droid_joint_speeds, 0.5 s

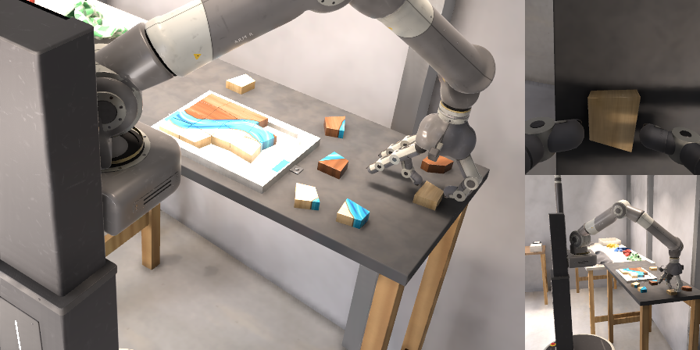R joints 47 53 12 77 -29 61 -140, 572 -417 30, 0 0 -100, -3 100 0, 48, tips 0 -37 158, 30 125 157, 0 34 160, -30 124 157. Torso joints 770. Base. Camera -679 -729 926, 70 40 -59, 55 -83 9

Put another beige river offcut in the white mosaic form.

[0.00, 0.02, 0.00, 0.00, 0.00, -0.02, 0.01, 0.75, 0.000, 0.009, 0.000, 0.000, 0.000, 0.000, 0.000, -0.011, 0.000, 0.000, 0.000, 0.000, 0.000, 0.000, 0.000, 0.000]
